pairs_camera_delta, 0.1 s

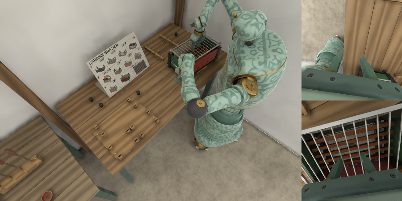R 333 -395 1327, 4 53 85, 79 -54 30, 49. L 197 -98 1127, 3 52 85, -62 -66 43, 51. Base. Camera 1912, -4 -52 -85

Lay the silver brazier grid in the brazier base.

R: position x=+0 y=+1 z=+1 rotation rx=+0.0 ry=+0.1 rz=+0.0 grip=+15 | L: position x=+0 y=+0 z=+0 | base forward=+0 left=+0 turn_left=+0.0
